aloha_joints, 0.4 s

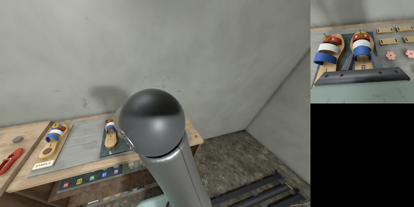R joints -58 16 -29 133 -121 20 148, 514 189 80, 76 0 -65, 1 -100 1, 49. Torso joints 463. Base. Camera 17 129 624, 77 -19 -60, -24 -97 0
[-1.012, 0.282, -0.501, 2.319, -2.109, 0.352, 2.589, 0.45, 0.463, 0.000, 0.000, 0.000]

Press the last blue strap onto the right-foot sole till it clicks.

[-0.998, 0.290, -0.486, 2.321, -2.134, 0.356, 2.617, 0.30, 0.463, 0.000, 0.000, 0.000]
